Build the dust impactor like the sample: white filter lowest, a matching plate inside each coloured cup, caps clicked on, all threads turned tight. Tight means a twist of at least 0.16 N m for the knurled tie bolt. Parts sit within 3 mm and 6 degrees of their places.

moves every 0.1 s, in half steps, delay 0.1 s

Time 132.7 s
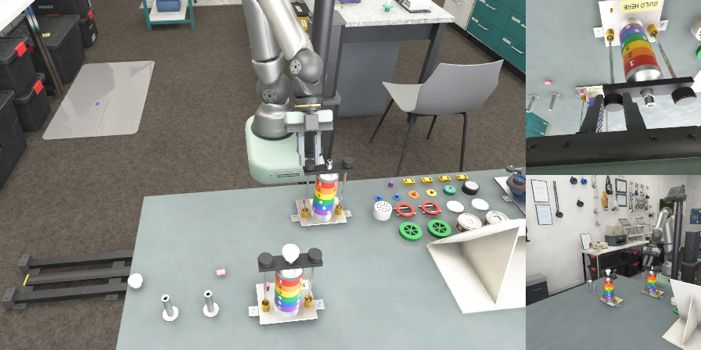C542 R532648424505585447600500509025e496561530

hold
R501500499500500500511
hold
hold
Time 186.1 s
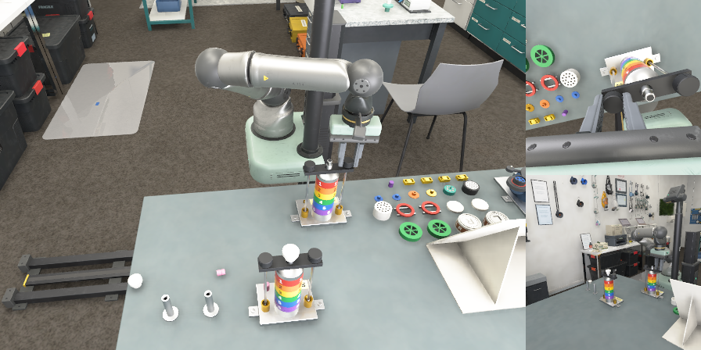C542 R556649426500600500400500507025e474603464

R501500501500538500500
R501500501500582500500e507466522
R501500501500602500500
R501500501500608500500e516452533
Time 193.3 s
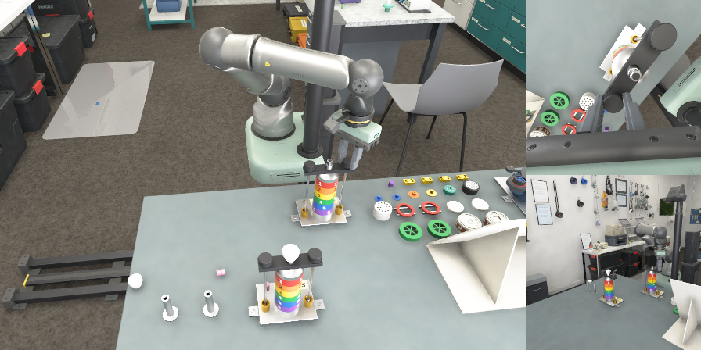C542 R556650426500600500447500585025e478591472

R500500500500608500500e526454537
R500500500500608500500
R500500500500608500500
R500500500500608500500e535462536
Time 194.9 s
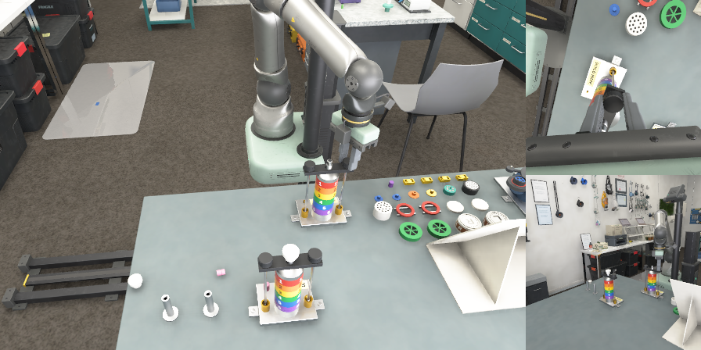C542 R556650426500600500535500406025e507566499

R501500501500608500500
R501500501500606500500
R501500501500570500500
R501500501500526500500
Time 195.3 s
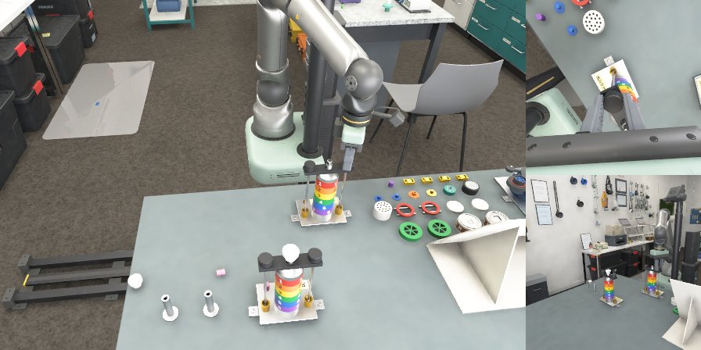C542 R556650426500600500465500406025e511565501

hold
hold
R501500501500498500510
R501500501500498500509
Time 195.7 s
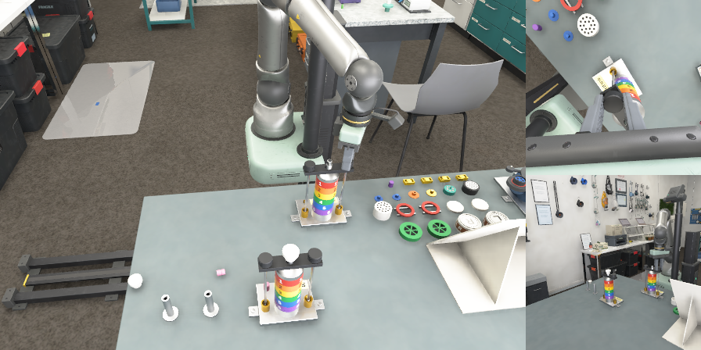C542 R556650426500600500463500407036e511565501

hold
hold
R500500500500484500500
R500500500500442500500
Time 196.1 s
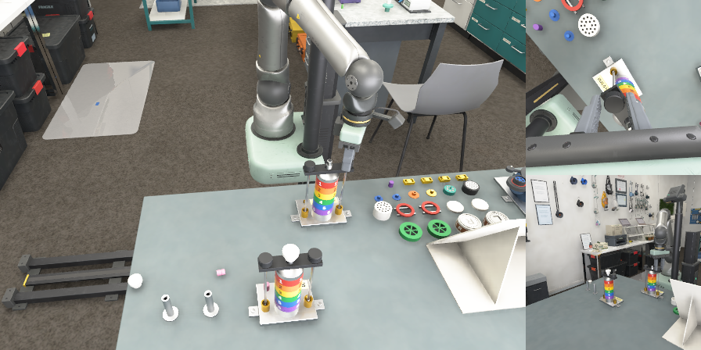C542 R556650426500600500468500405034e511565501

R500500500500406500500e479506484
R499500499500396500500
R499500499500394500500
R501502501501394501500
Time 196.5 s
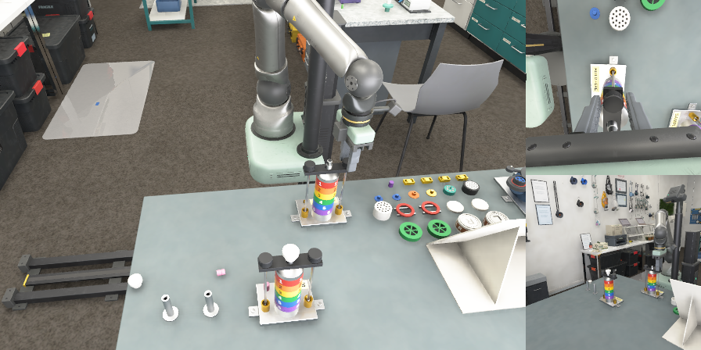C542 R556650426500600500542499409034e506566498

R500502500501394501500
R499500499500394500500
R500498500500394500500e469512480
R500500500500394500500
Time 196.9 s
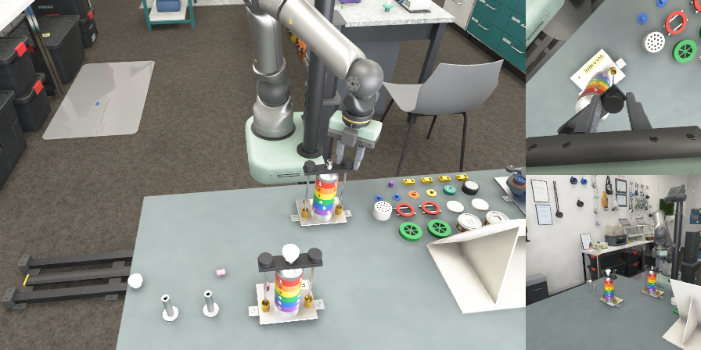C542 R556650426500600500595500470034e501568495

R500502500501396499500
R501500501500396500500
R501500499500394500500e461526468
R500500500501394501500
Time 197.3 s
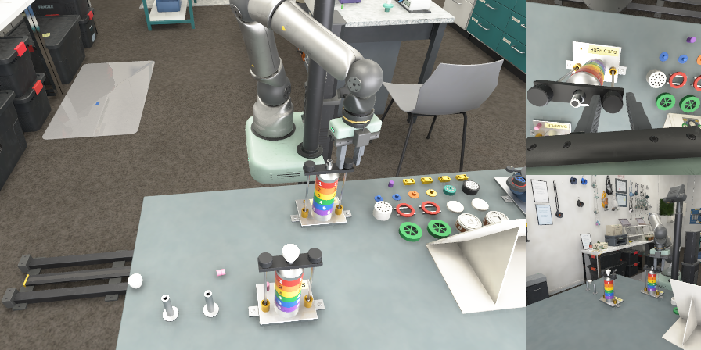C542 R556650426500600500587500549034e493573489

R499500499500394500500
R500500500500394500500e460536464
R499502501500396500500
R500502500500396500500
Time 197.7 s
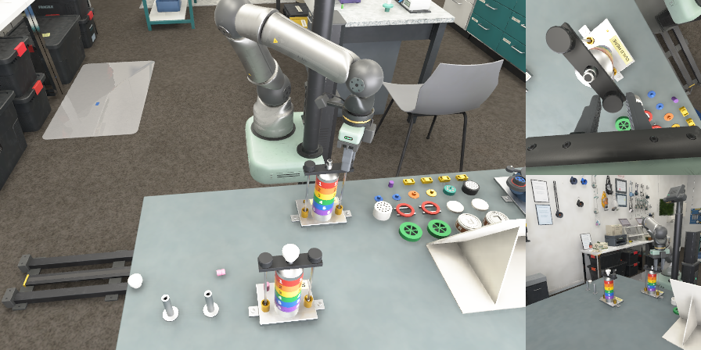C542 R556650426500600500524500597034e484581481

R500500500500394500500e468544458
R501500499500394500500
R500502500500394500500e475548462
R501500501500394500500
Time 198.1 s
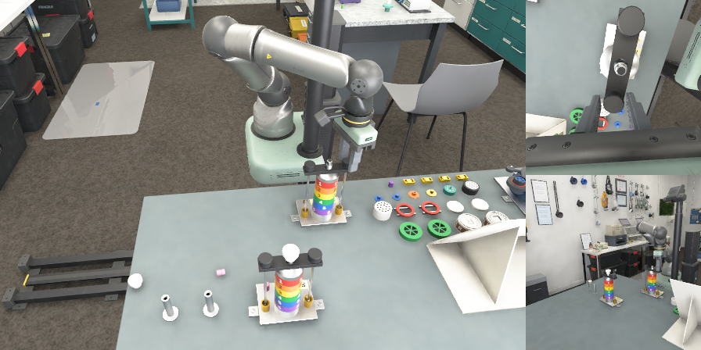C542 R556650426500600500445500584034e478591472

R500500500500394500500e482548463
R500500500500394500500
R500502500500408500500e490542469
R500500500500440500500
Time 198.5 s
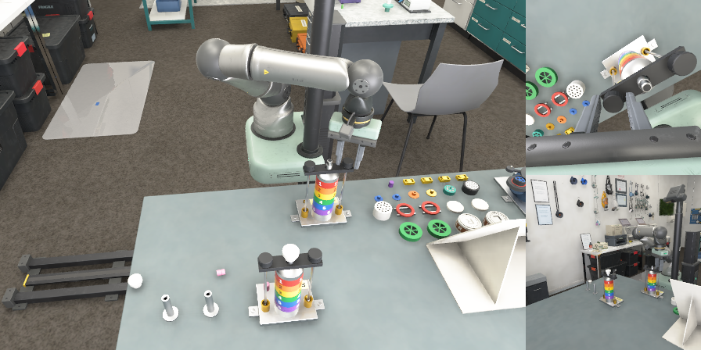C542 R556650426500600500402500521034e474601465

R500500500500470500500
R500500500500488500500
hold
hold
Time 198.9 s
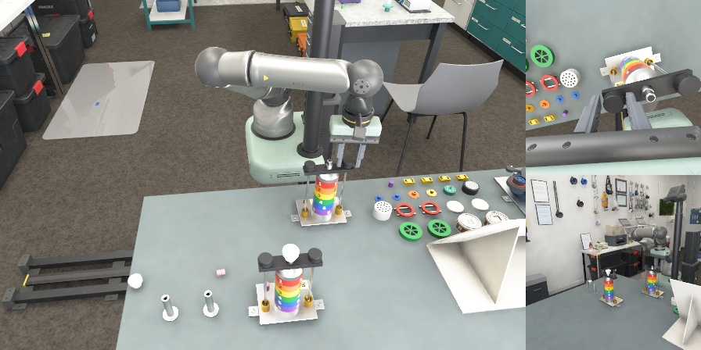C542 R556650426500600500400500507034e474602464

R500500500500500500466
hold
hold
hold
R501500501500518500500
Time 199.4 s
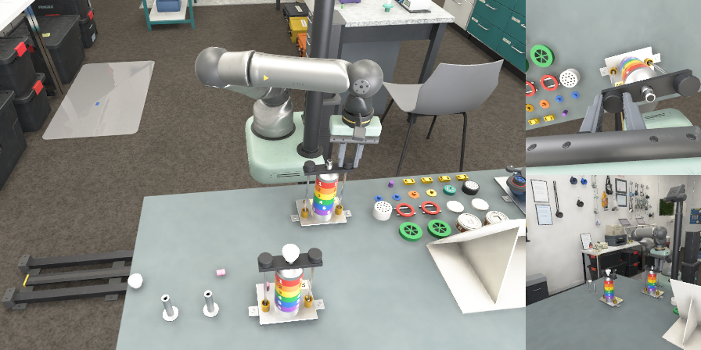C542 R556650426500600500400500507025e474602464

R501500501500558500500e507476517
R501500501500592500500
R501500501500604500500e514456532
R501500501500604500500
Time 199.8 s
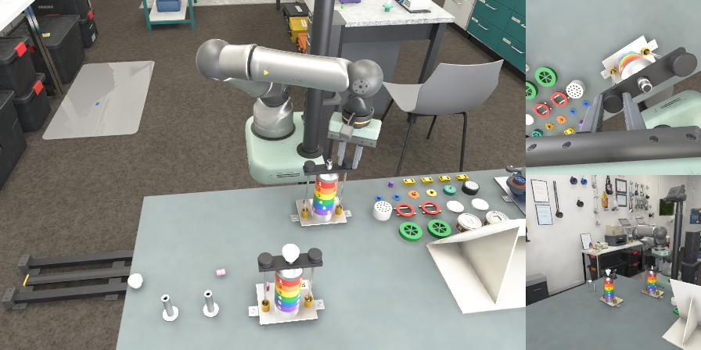C542 R556650426500600500416500554025e476595469

R501500501500602500500
R501500501500604500500e523454534
R501500501500604500500
R501500501500604500500
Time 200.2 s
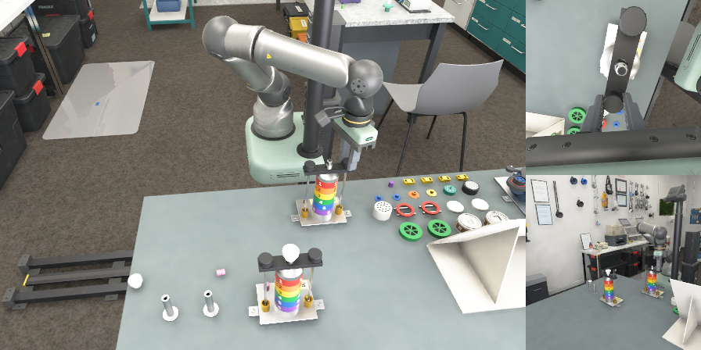C542 R556650426500600500481500598025e481584477

R501500501500604500500e533462535
R501500501500604500500
R501500501500604500500
R501500501501604501500e539468532
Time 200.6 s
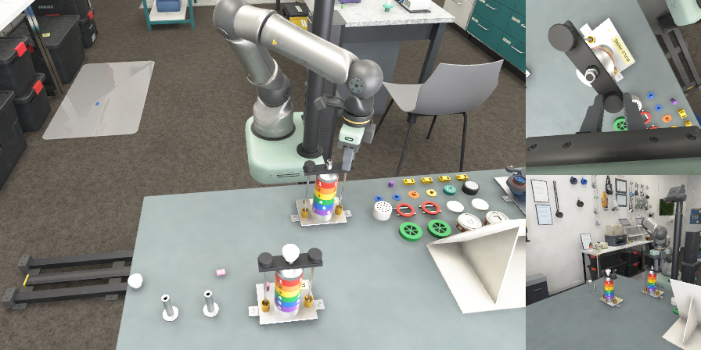C542 R556650426500600500558500582025e489576486

R501500501500604500500
R501500501500604500500
R501500501500604500500e534480525
R501500501500604500500
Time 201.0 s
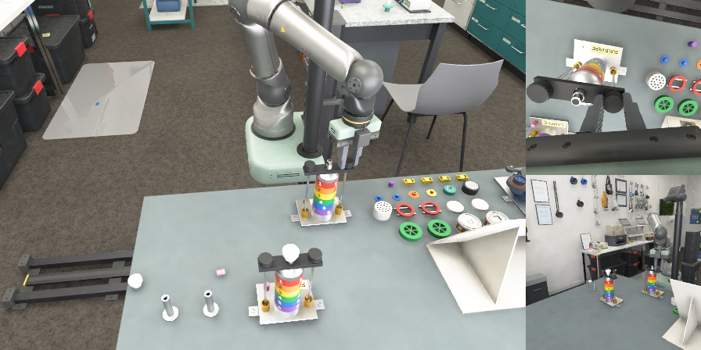C542 R556650426500600500599500515025e497570492

R501500501500604500500
R501500501500604500500
R501500501500602500500
R501500501500602500500
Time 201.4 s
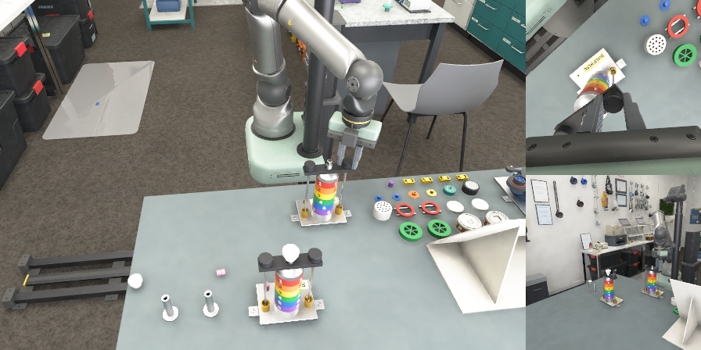C542 R556650426500600500579500439025e505567497

R501500501500604500500
R501500501500604500500
R501500501500604500500
R501500501500598500500
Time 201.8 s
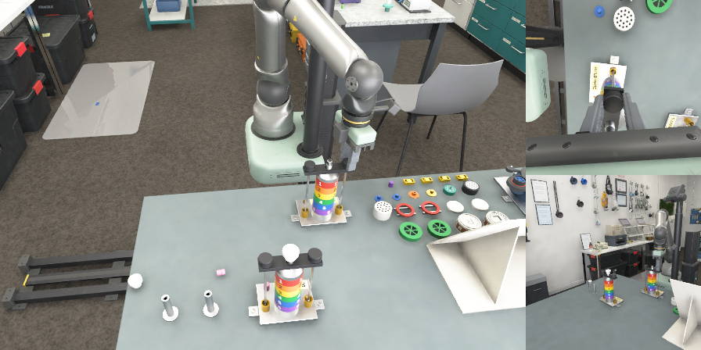C542 R556650426500600500511500401025e510565500

R501500501500582500500
R501500501500564500500
R501500501500544500500
R501500501500530500500
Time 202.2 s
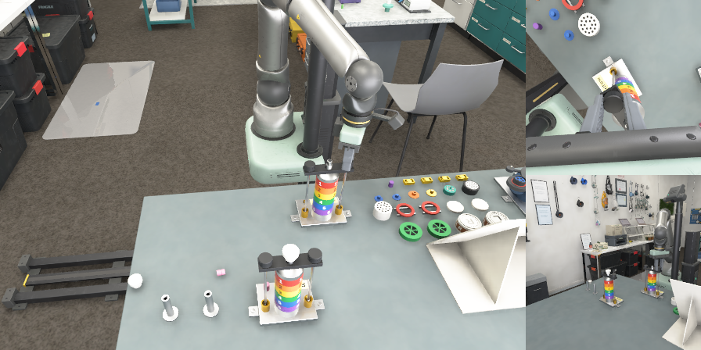C542 R556650426500600500456500410026e512565501

R499500501500522500500
R499500501500514500500
hold
hold
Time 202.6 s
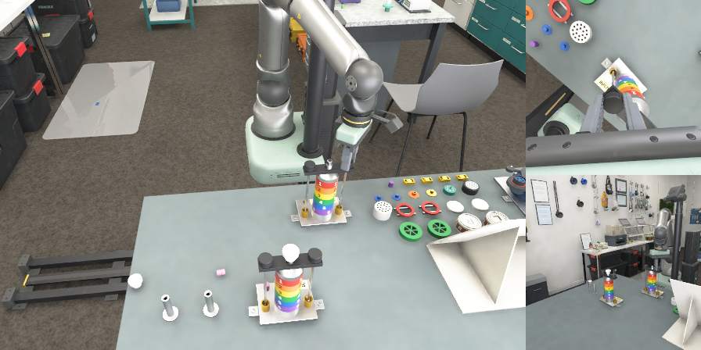C542 R556650426500600499445500416025e512565501

R500500503501502501512
hold
R500500500500502500500
hold
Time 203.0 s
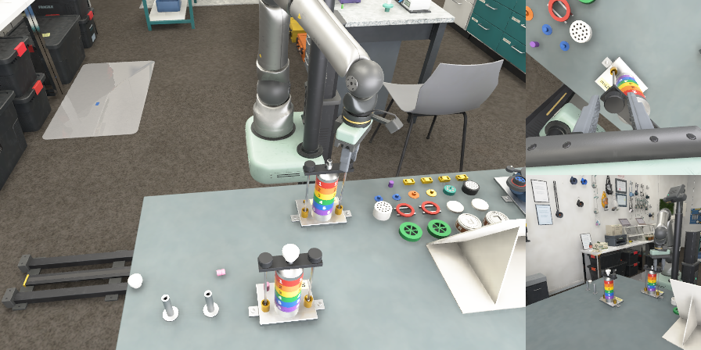C542 R556650426500600500445500417037e512565501

R500494500
R500478500
R499460499
R490444496
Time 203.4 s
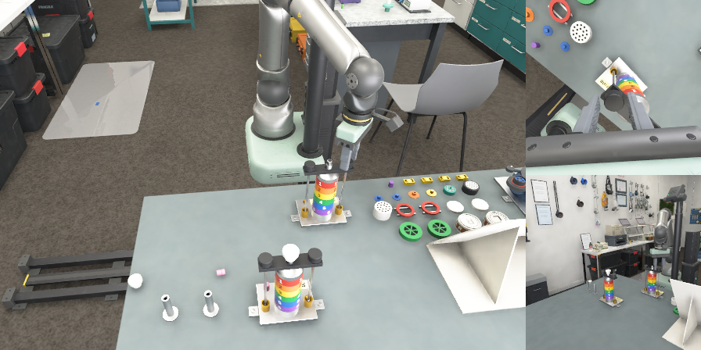C542 R556647426500600500444500417037e512564502

R475440491500500500510
R451450480
R436466472e479502497
R442484475500496500500e480504493
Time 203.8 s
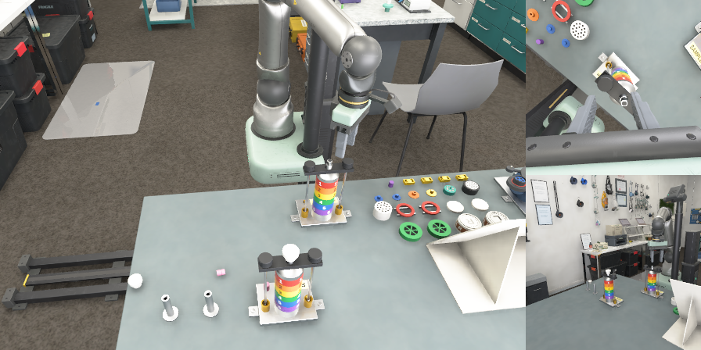C542 R548635423500600500444500417047e510564504

R455498481501490501500
R464504484501480501500
R459508482501472501500
R451512480502466504500
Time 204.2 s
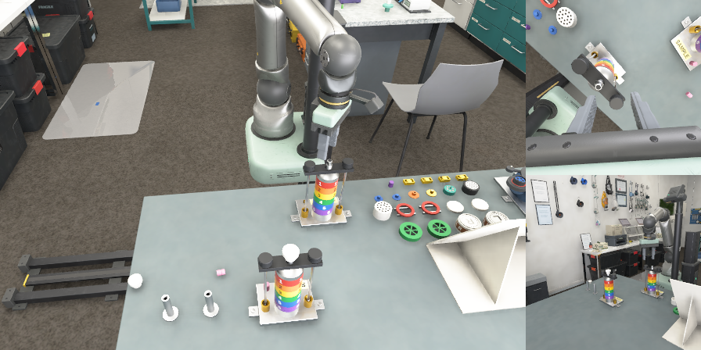C542 R538634419500600501454500411047e507565502

R440520473502464504500
R426528469500464503500
R414532464500464503500
R409536461500466503500
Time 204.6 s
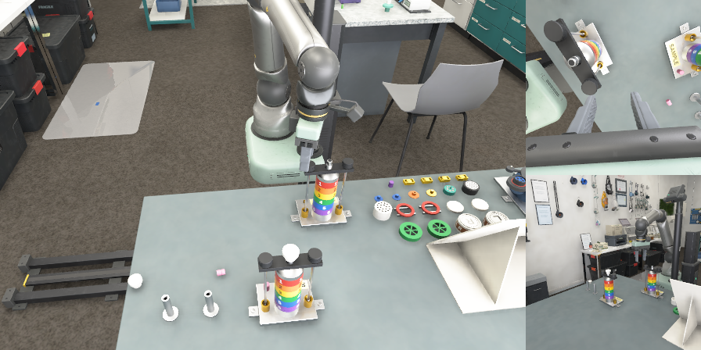C542 R523639413497600501481500402047e501567497

R407540460500468503500
R407540463499468504500
R406538461499468504500
R406538461500468503500
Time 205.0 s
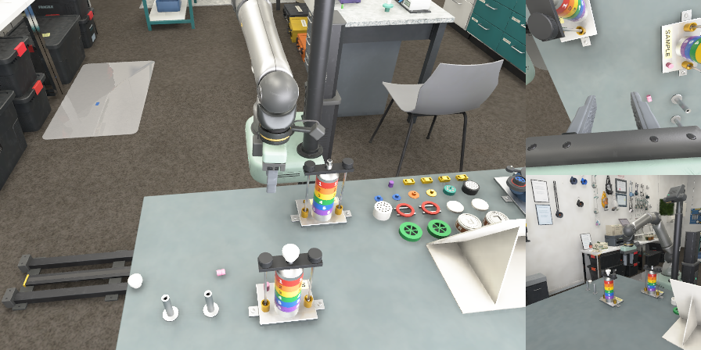C542 R502648404494600500506500400047e492572491

R407540460500468503500
R407538460497468503500e449534470
R406538461497468503500e447538472
R406538461499468504500e450542472
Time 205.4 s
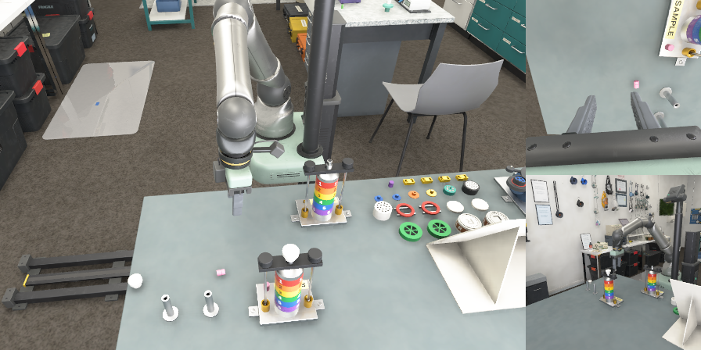C542 R481656395493600498531500405047e481580484

R409540461499468504500
R409538461497468503500
R407538460497468503500
R407540460497468503500
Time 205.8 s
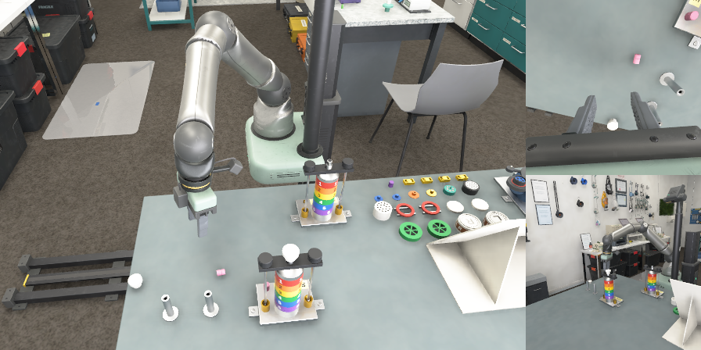C542 R460665386492600495553500415047e470591477

R410538462497468503500
R416534465497470503500
R430528470497472503500
R449522479497472503500
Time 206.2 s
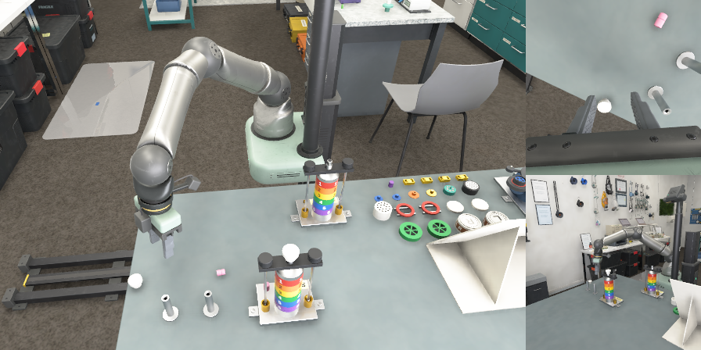C542 R441673378492599491572500431047e462604470

R461520484499476501500
R459524482499484501500
R458532481499492501500
R467536486
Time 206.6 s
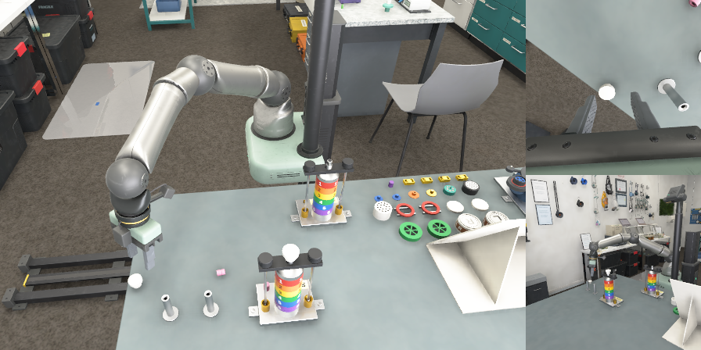C542 R431679374492599489582500443047e459614466

R481532491
R493516496
R499504499
hold
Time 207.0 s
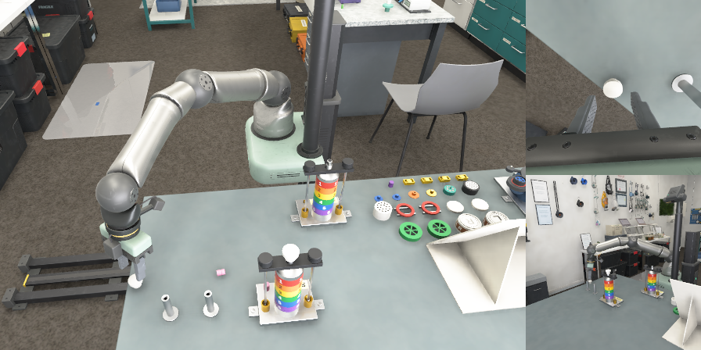C542 R427684372492599489582500443047e459617465

hold
R500520500
R500538500
R500544500
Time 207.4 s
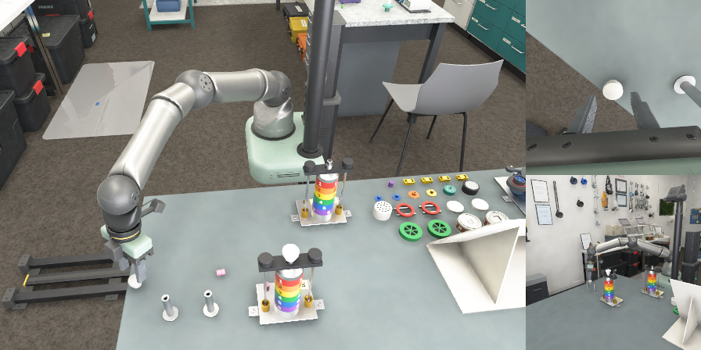C542 R427689372492599489582500443047e458619464

R500536500499500499500
R500522500e489510503
hold
R499500501
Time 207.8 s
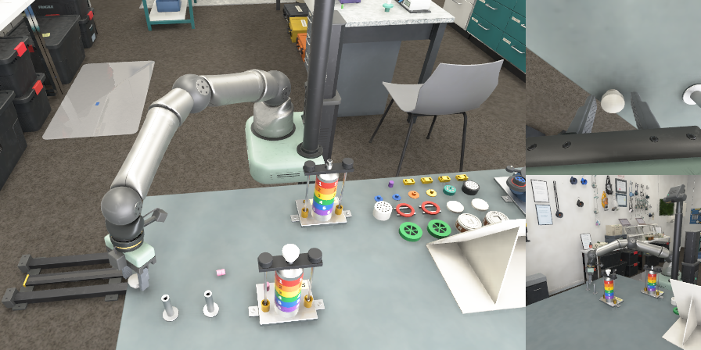C542 R427694372492599488582500443047e456621465

hold
R500498500500500500460
R500498500500500500460
R500500500500500500461
hold
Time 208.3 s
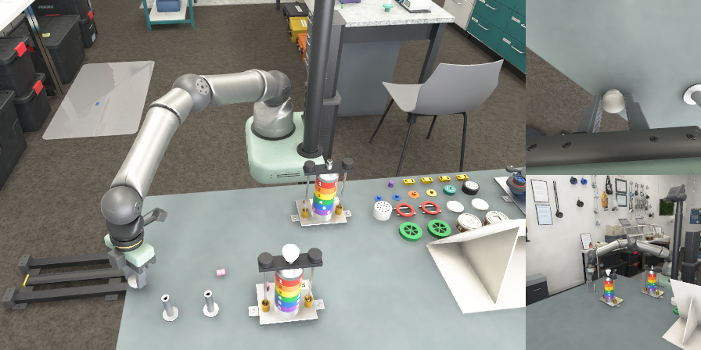C542 R427694372492599488582500443030e456621465

R500498500
R500482500
R504466501
R520456507
R539452516
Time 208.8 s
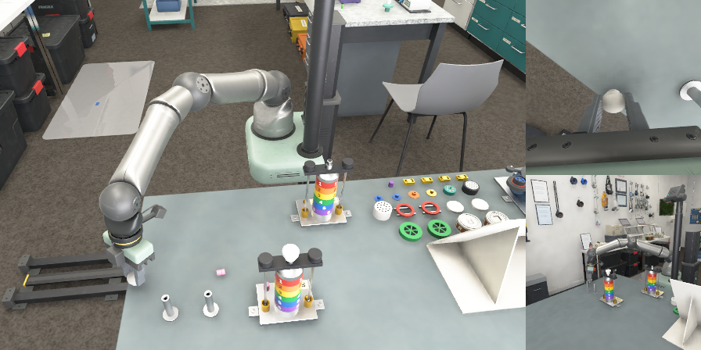C542 R428689372492599488582500443030e457616466

R562450529
R581454538
R589456542
R589456542e526432542
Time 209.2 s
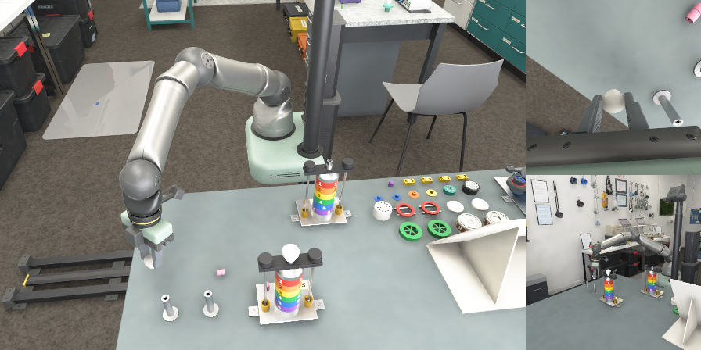C542 R443678379492599488582500443030e462599475

R590456540e529440540
R590456540e536442538
R591456542e540444536
R590458540e540448536
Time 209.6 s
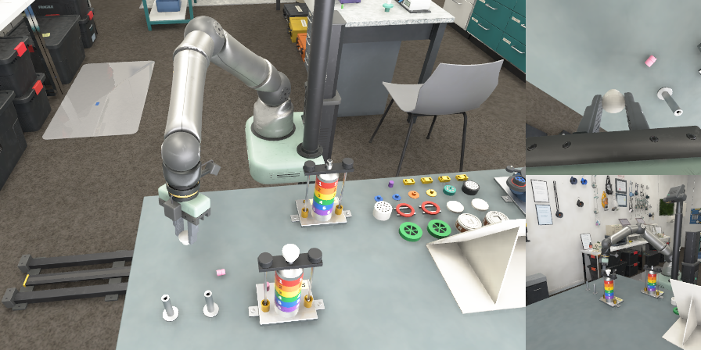C542 R463668388492599488582500443030e470585484

R590458540e543452536
R590458540e546456536
R591456542e546460536
R590456540
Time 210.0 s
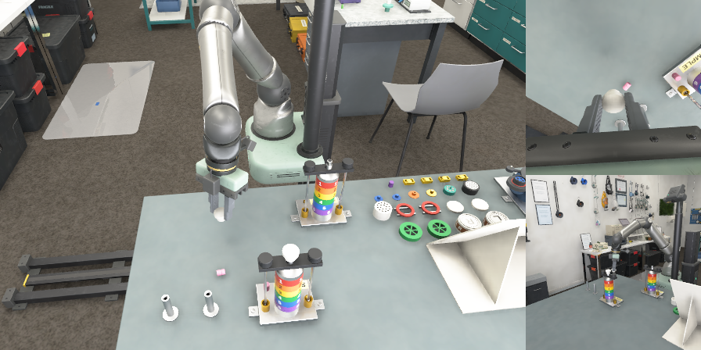C542 R483658398492599488582500443030e480575493

R590458540
R590458540
R590458540
R590458540
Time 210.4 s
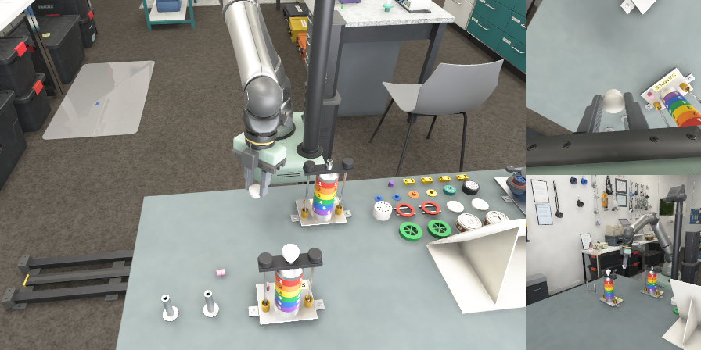C542 R504649407492599488582500443030e492568501

R590456540
R590456540
R590460540
R591466542
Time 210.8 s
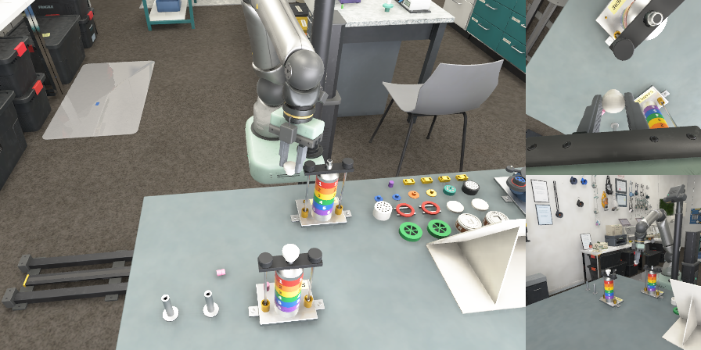C542 R524639416492599488582500443030e502563508

R586480539
R577496534
R551516521
R525528511
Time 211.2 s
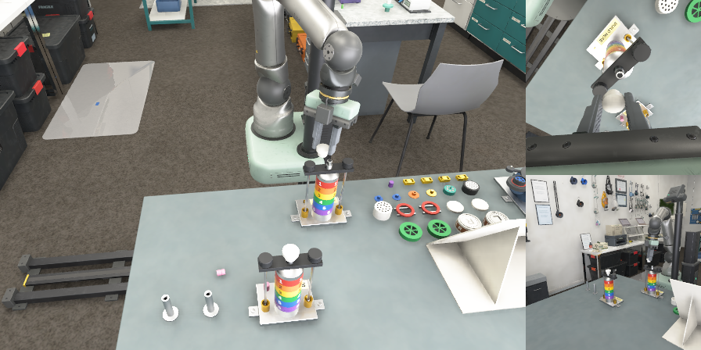C542 R542636424492599488582500443030e507562511

R507522504
hold
hold
hold
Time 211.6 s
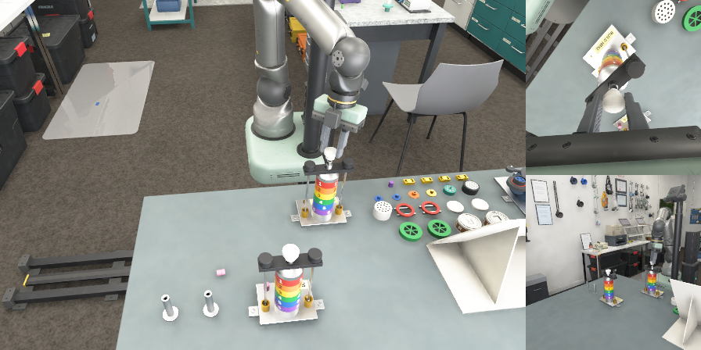C542 R544640425492599488582500443030e507562510

R500514500
R500528500501500501500
R500530500
R500526500e489504488
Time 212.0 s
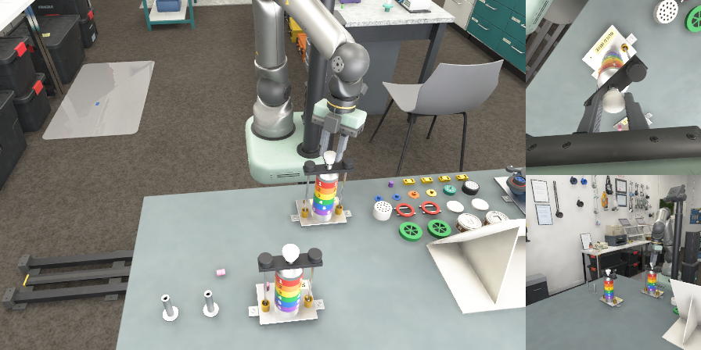C542 R544644425492599489582500443030e506563508

R500522500e490504491
R497522500
R499524499
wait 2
R497510500
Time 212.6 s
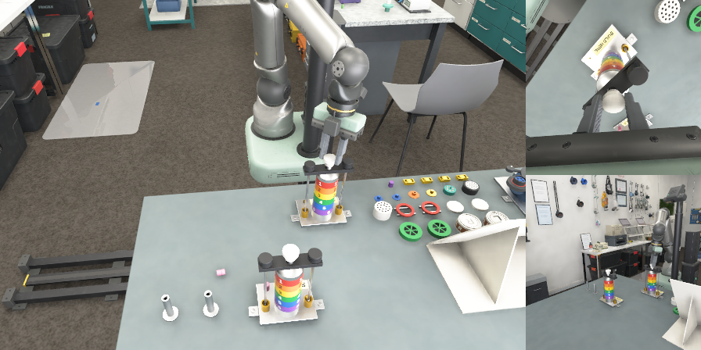C542 R544645425492599488582500443030e505563507

R497500500
R499496499
R500496500
hold
